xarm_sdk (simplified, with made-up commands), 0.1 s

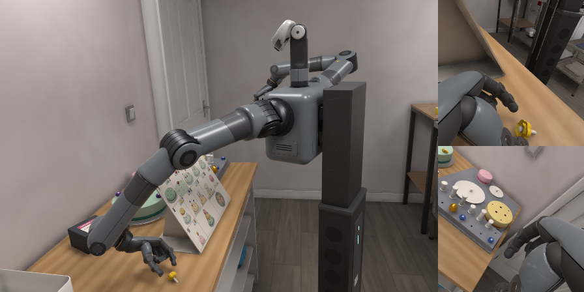R 458 -458 322, -1 0 -100, 90 43 -1, 22, tips 17 20 124, 26 73 125, 6 43 75, -13 40 67. L 258 544 38, -70 3 -71, -8 99 12, 23, tips 17 -19 124, 26 -73 125, 6 -44 75, -13 -40 66. Base. Camera -424 1127 671, 58 -76 -29, -81 -58 -8
right.set_servo_cartesian([458.2, -457.8, 321.8, -179.5, -0.1, 115.3])
right.set_gripper_position(195)
right.move_thumb(16.9, 19.5, 123.5)
right.move_index(25.9, 72.7, 124.6)
right.move_middle(5.6, 43.4, 74.5)
right.move_ring(-13.1, 40.4, 66.7)
left.set_servo_cartesian([257.8, 543.9, 38.5, 170.7, -43.7, -168.9])
left.set_gripper_position(204)
left.move_thumb(17.5, -18.8, 124.1)
left.move_index(25.9, -73.0, 125.2)
left.move_middle(5.6, -43.8, 74.9)
left.move_ring(-13.1, -39.9, 66.5)
base.move(0.0, 0.0, 0.0)

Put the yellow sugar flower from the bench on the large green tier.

right.set_servo_cartesian([458.3, -457.8, 321.7, -179.5, -0.1, 115.3])
right.set_gripper_position(202)
right.move_thumb(17.2, 19.5, 123.5)
right.move_index(26.3, 72.7, 124.6)
right.move_middle(5.6, 43.7, 74.3)
right.move_ring(-13.3, 40.5, 66.2)
left.set_servo_cartesian([249.0, 544.3, 29.0, 170.6, -43.7, -168.9])
left.set_gripper_position(205)
left.move_thumb(17.4, -19.0, 124.1)
left.move_index(25.8, -73.0, 125.2)
left.move_middle(5.6, -43.9, 74.5)
left.move_ring(-13.3, -40.0, 65.8)
